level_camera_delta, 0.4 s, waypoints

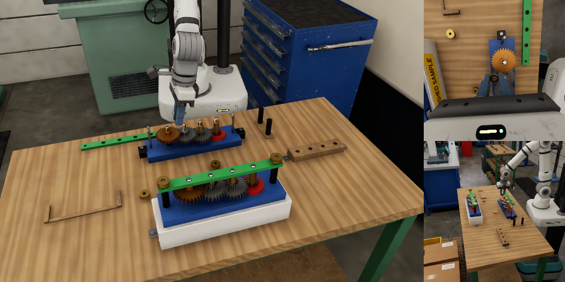R -106 583 827, -18 98 -6, -30 0 95, 19. Base. Camera 724, -1 63 78, 100 1 0

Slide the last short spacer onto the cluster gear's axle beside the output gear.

R514517533501502500482 B500500500
